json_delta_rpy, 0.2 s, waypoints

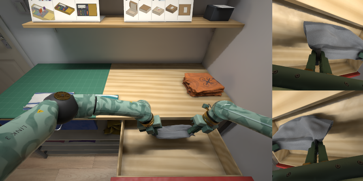R 455 -295 784, 1 36 -93, -1 -93 -36, 6. L 452 -99 781, -1 -36 -93, 1 -93 36, 11. Base. Head 0 43. Camera 153 0 1370, 73 0 -68, 0 -100 0

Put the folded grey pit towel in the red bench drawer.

{"right": {"position": {"x": -10.6, "y": -0.3, "z": -0.6}, "rotation": {"roll": 0.7, "pitch": 0.2, "yaw": 0.0}, "grip": 0.05}, "left": {"position": {"x": -10.6, "y": 0.9, "z": -1.5}, "rotation": {"roll": -0.5, "pitch": 0.0, "yaw": 0.0}, "grip": 0.08}, "base": {"forward": 0.0, "left": -0.1, "turn_left": 0.0}, "head": {"pan": 0.0, "tilt": 0.1}}
